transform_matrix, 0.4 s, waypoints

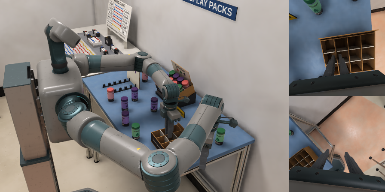R 528 -429 197, 0 0 -100, -62 -78 0, 66. L 531 -84 61, 0 0 -100, 10 -99 0, 16. Base. Camera 24 -1156 1025, 28 80 -53, 94 -33 0
right matrix: 0.783 -0.622 0.004 0.528 -0.622 -0.783 0.002 -0.429 0.002 -0.004 -1.000 0.197; gripper: 0.066
left matrix: 0.995 0.102 0.000 0.531 0.102 -0.995 -0.004 -0.084 0.000 0.004 -1.000 0.061; gripper: 0.016
base: 0.000 0.000 0.000

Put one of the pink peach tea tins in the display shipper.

right matrix: 0.859 -0.510 0.040 0.578 -0.511 -0.860 0.005 -0.341 0.032 -0.024 -0.999 0.186
left matrix: 0.996 0.093 -0.001 0.530 0.093 -0.996 -0.004 -0.078 -0.001 0.004 -1.000 0.124
